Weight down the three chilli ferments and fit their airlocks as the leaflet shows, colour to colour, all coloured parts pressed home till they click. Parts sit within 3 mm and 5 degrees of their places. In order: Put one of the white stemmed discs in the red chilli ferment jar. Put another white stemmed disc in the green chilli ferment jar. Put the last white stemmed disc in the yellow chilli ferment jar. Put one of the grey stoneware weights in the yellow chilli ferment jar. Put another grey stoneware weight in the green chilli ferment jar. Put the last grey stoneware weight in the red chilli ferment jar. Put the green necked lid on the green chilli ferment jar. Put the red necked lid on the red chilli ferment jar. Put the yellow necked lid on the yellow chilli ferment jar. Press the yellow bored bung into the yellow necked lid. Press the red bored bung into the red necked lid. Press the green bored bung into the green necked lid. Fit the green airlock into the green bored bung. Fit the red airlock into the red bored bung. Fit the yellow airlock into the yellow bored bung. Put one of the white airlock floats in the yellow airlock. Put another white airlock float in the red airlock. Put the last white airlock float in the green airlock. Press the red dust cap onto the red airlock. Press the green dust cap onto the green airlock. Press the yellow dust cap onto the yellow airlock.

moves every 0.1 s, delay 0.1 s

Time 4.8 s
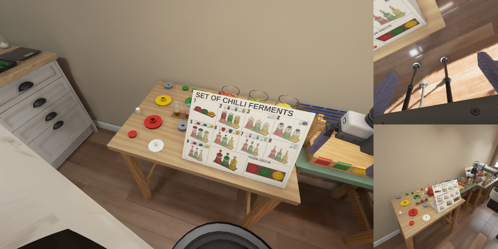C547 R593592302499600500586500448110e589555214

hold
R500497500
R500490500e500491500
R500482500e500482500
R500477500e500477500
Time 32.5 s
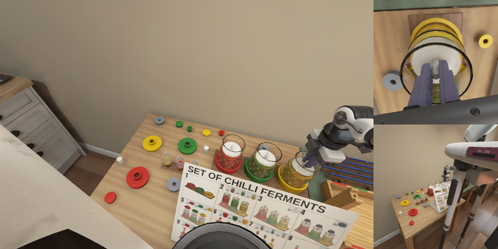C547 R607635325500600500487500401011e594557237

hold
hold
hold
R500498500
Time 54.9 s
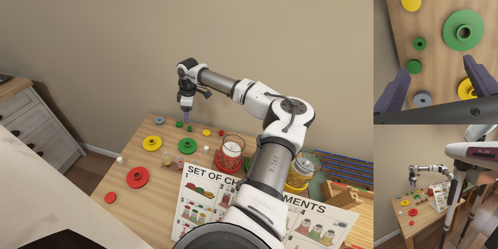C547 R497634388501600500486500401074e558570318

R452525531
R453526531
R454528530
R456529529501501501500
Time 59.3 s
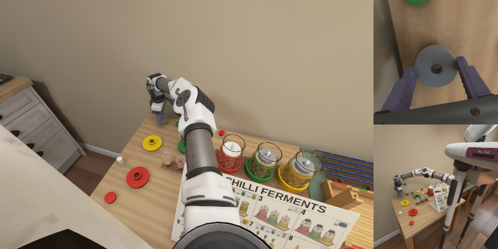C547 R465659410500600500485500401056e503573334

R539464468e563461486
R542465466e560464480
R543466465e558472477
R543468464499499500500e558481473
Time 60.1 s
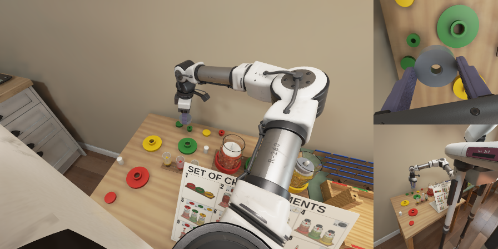C547 R499632382499600501486501401056e554550316

R548478462e546501458
R548482461e542500455
R549485460499499500500e540505452
R549489460e536505449
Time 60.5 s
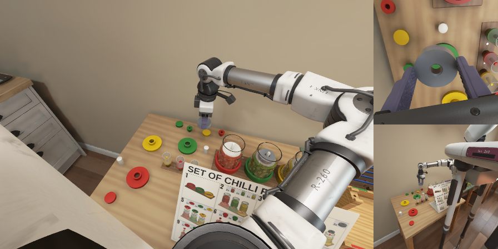C547 R517624368500600501486501401056e574550298

R549493461
R544497464
R537501469
R527505478
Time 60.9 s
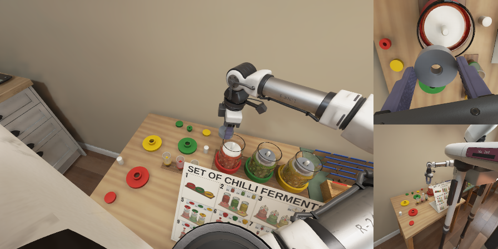C547 R536620352500600501487501401056e586551276

R517507486
R508505493
hold
hold
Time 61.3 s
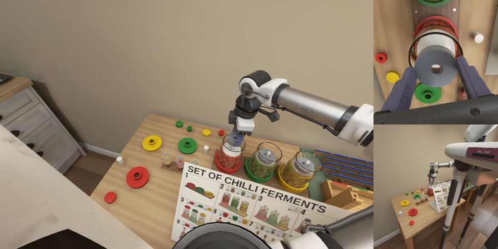C547 R544622345500600501487501401056e590552267

hold
R501508500
R501517500
R500521500
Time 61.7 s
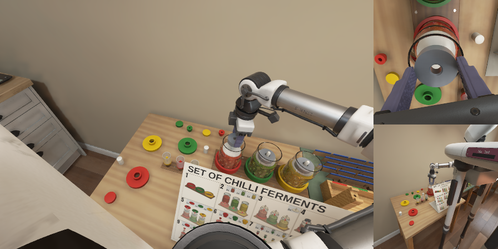C547 R545624345500600500487500401056e590552267

R500520500
R499519500
R500517500499500500510
R500510500499500500503
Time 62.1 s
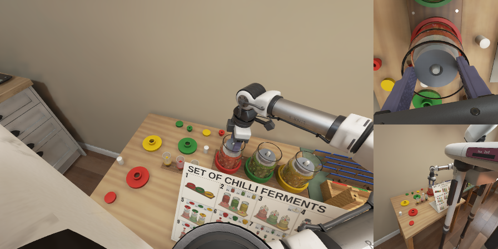C547 R544633345500600500487500401056e591556268

hold
R500500500
R500500500501500500496
hold
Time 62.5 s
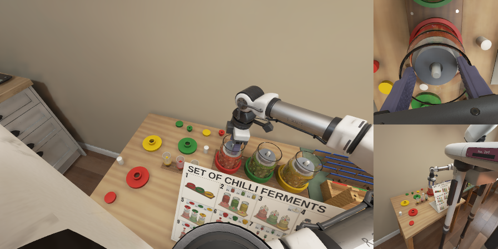C547 R544635345500600499487499401053e591558269

R500498500
R500492500
R500486500
R500484500
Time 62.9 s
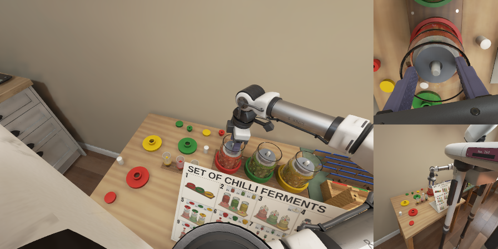C547 R544633345500600500487500401053e591557269

R500486500
R500492500
hold
hold
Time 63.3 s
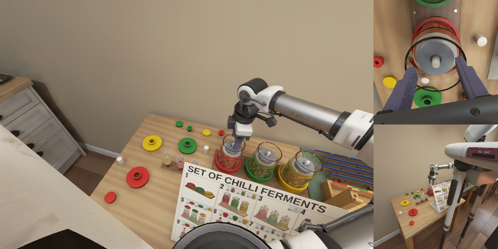C547 R544628345500600500487500401053e591554268

hold
R492497502
R481495504
R467498509
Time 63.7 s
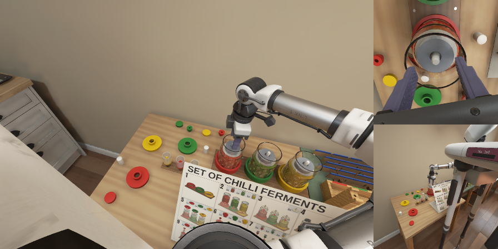C547 R542627345500600500487500401053e590554269

R457504513
R450511517
R448518520500499500500
R451525522
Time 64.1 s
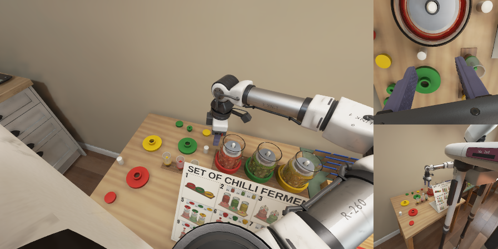C547 R524630351500600500487500401053e585554282

R456531525
R461536526
R467539526
R475538523
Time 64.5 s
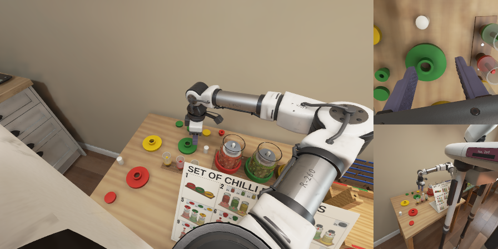C547 R506644361500600499488499401053e574561302

R482535519
R489528512
R495520507
R499510503
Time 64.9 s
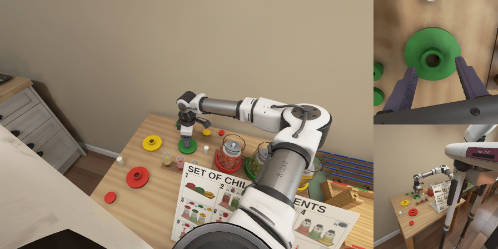C547 R499657368500600499488500401053e565570312

hold
hold
hold
R501508501500499500500
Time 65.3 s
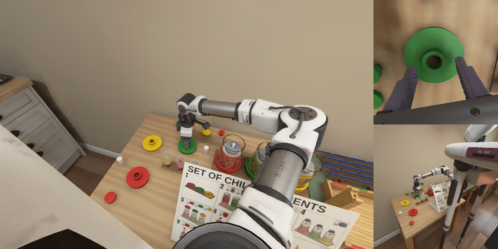C547 R499659369500600500488500401053e565572313

R502517502
R501520502
R500516501500500500460
R500509500500500500460
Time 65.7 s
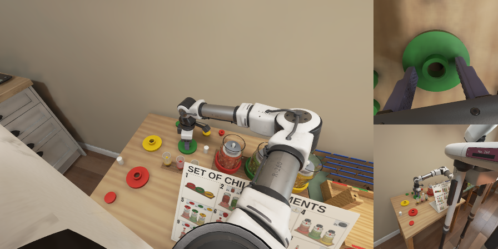C547 R499665369500600500489500401053e564575314

R500503500500500500460
hold
R500500500500500500461
hold
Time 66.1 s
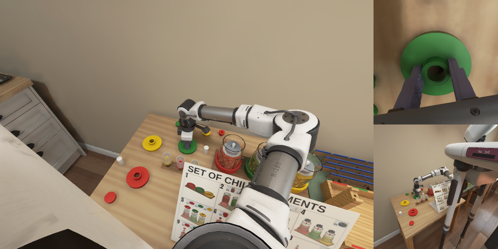C547 R499666369500600500489500401034e564576314

R500499500
R500489500
R501475499
R503458498
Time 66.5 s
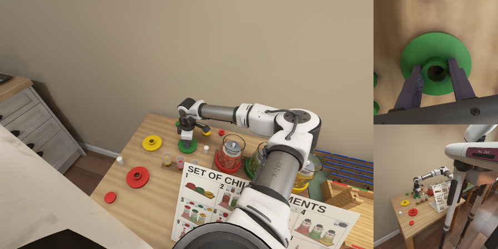C547 R499663369500600500489500401034e564575314

R507446496
R513441493
R520441489
R529446485
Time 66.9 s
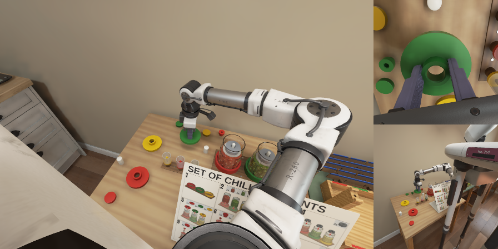C547 R503641367500600500489500401034e568564309

R538452481
R546462478
R552471475
R556481473
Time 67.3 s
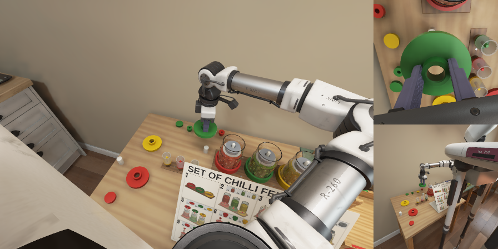C547 R520622359500600500489500401034e578553294

R559488473500501500500
R560493473
R560497474
R560501475
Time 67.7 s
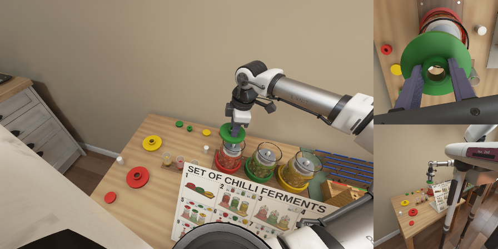C547 R544617348500600501488501401034e588550271

R559504476499501499500
R554507478
R546509482
R533510487
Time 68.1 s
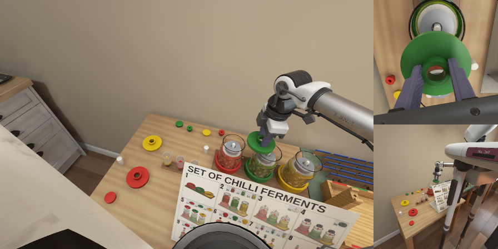C547 R568619338500600500487500401034e593553253

R521510492
R510506496
R503502499500500500500
hold
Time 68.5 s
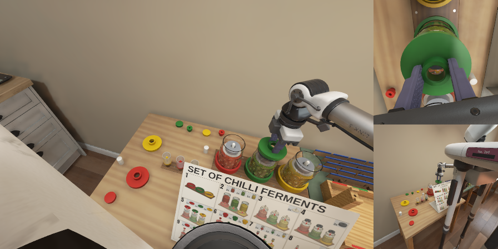C547 R576622335500600500487500401034e594556246

hold
R500506500
R500512500
R499515500
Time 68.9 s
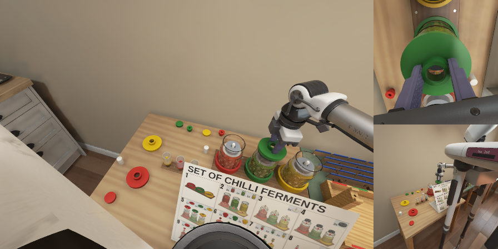C547 R576624335500600500487500401034e594556246

R499513501
R500512501
R501510500
R501509500
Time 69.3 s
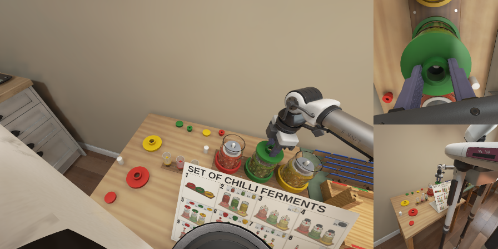C547 R576628335500600500488500401034e595559247

hold
R500506500
R500502500
hold
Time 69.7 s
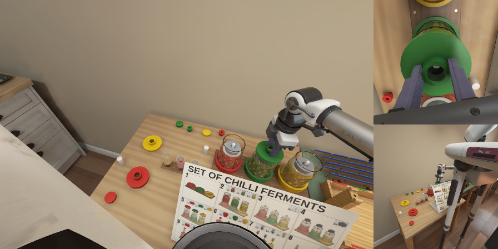C547 R576628335500600500488500401034e595559247

hold
R500500500
hold
hold
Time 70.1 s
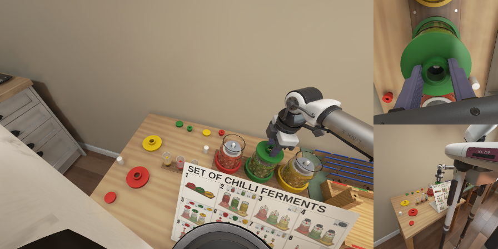C547 R575628335500600500488500401034e595559247

hold
R500500500500500500516
hold
hold
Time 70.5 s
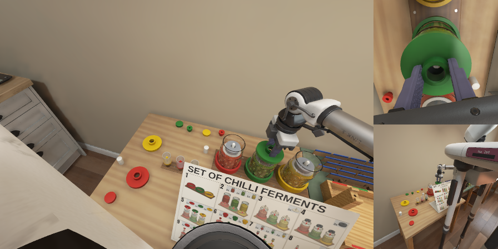C547 R575628335500600500488500401034e595559247

hold
hold
hold
hold
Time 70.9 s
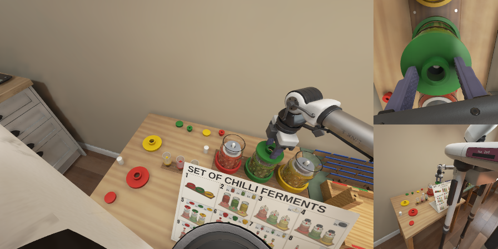C547 R575628335500600500488500401050e595559247

R500493500
R499485500
R492484500
R482489499500500500504
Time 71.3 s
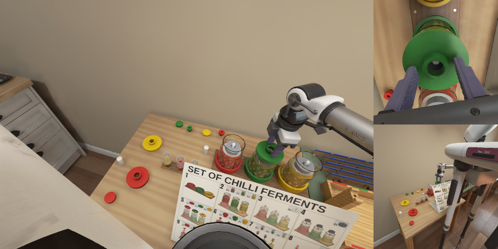C547 R575624335500600500487500401050e595557247

R465494499
R451496498
R442499498
R438502498
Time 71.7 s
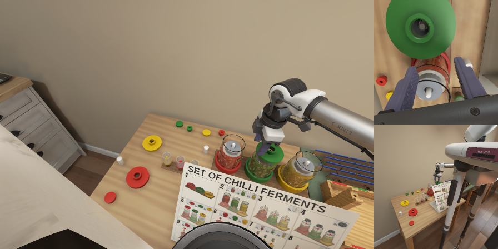C547 R559622334500600500488500401053e593554250

R436504497
R436506497
R436508497
R437509497
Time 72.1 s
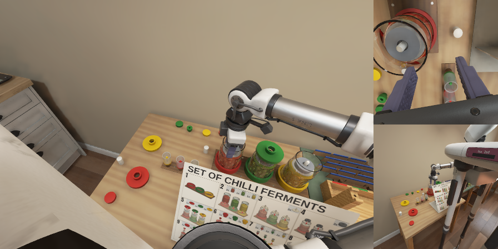C547 R532624333501600500487500401054e591551263

R437511497
R438513497
R438516497
R439518497
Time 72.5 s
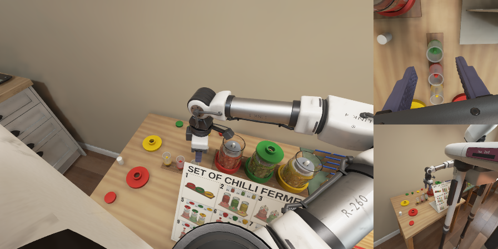C547 R506629332501600500487500401054e583550284

R439520497500499501500
R440522497
R441524496501499501500
R441525496501499501500
